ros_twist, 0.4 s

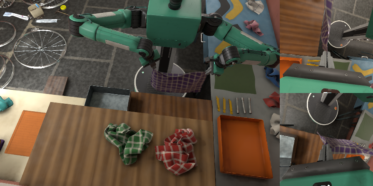R 399 -82 313, -14 26 -96, -46 84 29, 1. L 396 238 314, -13 -25 -96, -99 0 13, 2. Base. Camera 1091 -61 1277, -46 -7 -88, -14 99 -1

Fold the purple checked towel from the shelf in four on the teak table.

right_twist: {linear: {x: -0.010, y: -0.004, z: -0.027}, angular: {x: 0.03, y: 0.01, z: 0.00}}
right_gripper: {position: 0.001}
left_twist: {linear: {x: -0.012, y: 0.007, z: -0.042}, angular: {x: 0.01, y: 0.03, z: 0.01}}
left_gripper: {position: 0.001}
cmd_vel: {linear: {x: 0.000, y: 0.000}, angular: {z: 0.000}}
